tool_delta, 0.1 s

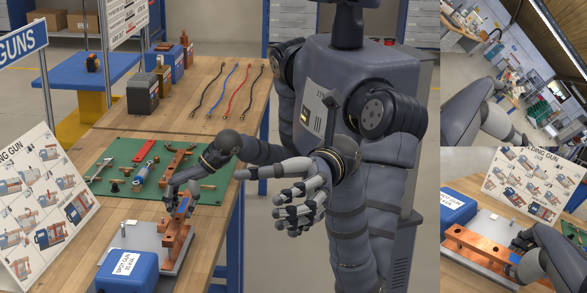R -110 780 1322, -11 95 -29, -99 -7 14, 22, tips 15 26 124, 21 64 125, 4 63 126, -13 63 122, -27 63 109. L 51 371 691, -92 -3 -40, -40 11 91, 96, tips 15 12 123, 21 -106 124, 4 -106 125, -13 -107 122, -28 -104 102. Base. Camera 872, 0 41 91, 100 1 0

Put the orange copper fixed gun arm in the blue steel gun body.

R499499498500500500485t501533487i499484494m501491496r501496498l500499500 L500499499500500500500 B500500500
